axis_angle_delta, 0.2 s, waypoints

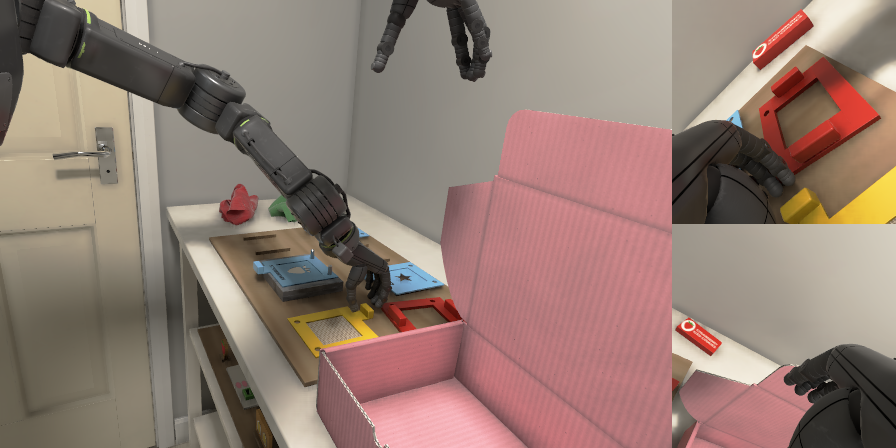R 575 7 1271, 0 0 -100, 100 0 0, 81, tips 13 -10 103, 18 89 104, 3 90 105, -11 90 102, -24 88 86. L 584 177 893, 0 0 -100, -95 -32 0, 32, tips 13 -17 104, 17 -62 105, 3 -61 105, -11 -63 102, -23 -64 92. Base. Camera 405 -477 1262, 17 93 -33, 99 -15 7

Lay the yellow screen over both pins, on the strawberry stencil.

right position: 0.0 0.0 0.0; rotation: -0.96 0.27 0.01 0.1
left position: -0.1 -0.1 -0.6; rotation: 0.16 -0.44 -0.88 0.1; gripper: 3.1; thumb: 0.0 0.0 0.0; index: 0.0 0.0 0.0; middle: 0.0 -0.1 0.0; ring: 0.0 0.0 0.0; little: 0.0 0.0 0.0
base: 0.0 0.0 0.0
